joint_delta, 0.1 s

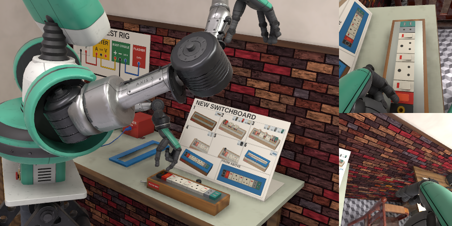R joints 122 37 -70 86 -97 105 -133, 475 -147 607, 0 0 -100, 100 0 0, 96, tips 15 -12 123, 21 106 124, 4 106 125, -13 107 122, -28 104 102. L joints 21 46 -23 96 70 -79 -2, 425 237 82, -42 -16 -89, -81 50 30, 14, tips 15 -26 125, 15 -67 125, 7 -44 74, -10 -40 66, -21 -39 60. Torso joints 354. Base. Camera -129 -1068 744, 38 87 -31, 92 -38 6

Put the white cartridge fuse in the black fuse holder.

L507507506514507486512499t500501500i500500500m500500500r500500499l500501500
